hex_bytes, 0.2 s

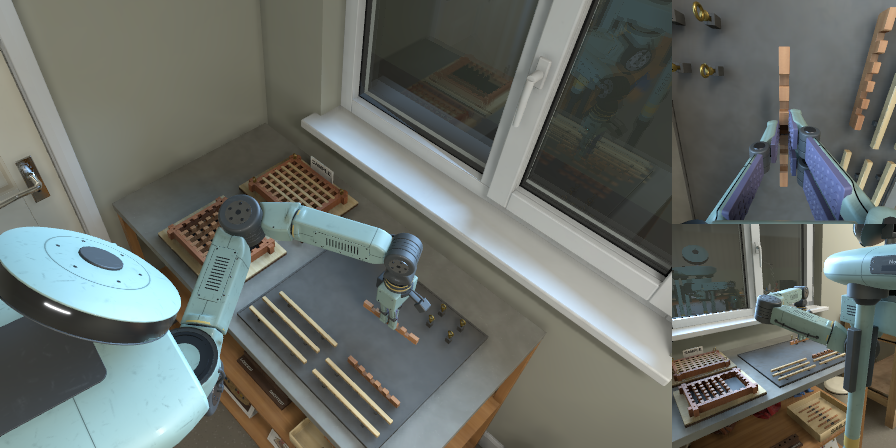R 177 1152 727, 1 100 0, -66 1 -75, 9. Base. Camera 1250, 3 75 66, 100 -4 0

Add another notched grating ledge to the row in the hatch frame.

5C885F7B67FC805639FFF800800800
